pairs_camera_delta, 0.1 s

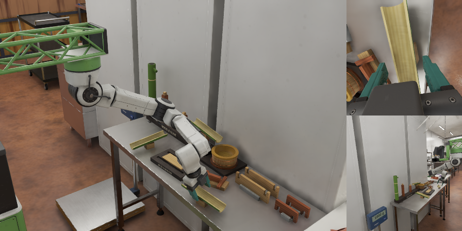R 119 320 1544, 30 73 62, -66 62 -42, 70. Camera 1048, 1 -90 -45

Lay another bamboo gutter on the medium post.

position x=+7 y=+13 z=+10 grip=-15
